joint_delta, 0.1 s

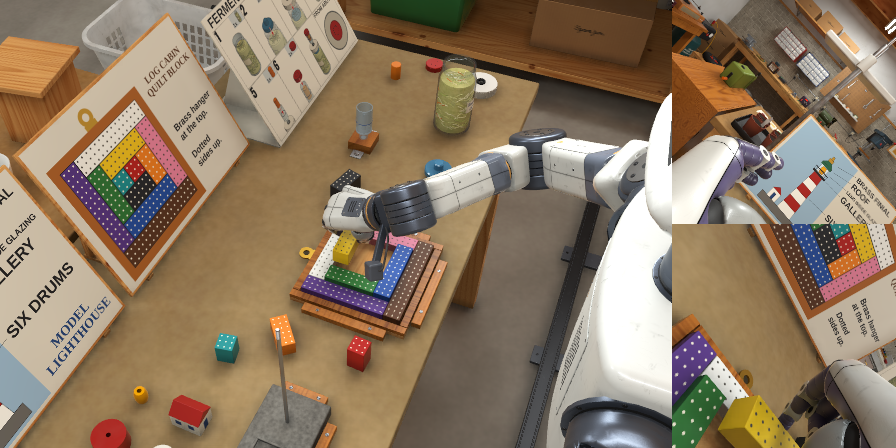R joints 41 43 -54 123 12 -102 43, 516 -235 75, 7 -42 -91, 100 2 6, 14, tips 15 27 124, 16 66 125, 7 45 62, -10 43 56, -22 42 51. L joints -5 19 51 124 80 -63 49, 454 421 257, 65 -76 -6, -76 -65 -3, 96, tips 15 12 123, 21 -106 124, 4 -106 125, -13 -107 122, -28 -104 102. Torso joints 659. Base. Camera 197 569 1043, 27 -62 -74, -92 -39 0

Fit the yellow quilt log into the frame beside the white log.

R502494499495499489503486t501514496i502487496m500500500r500499500l500500500
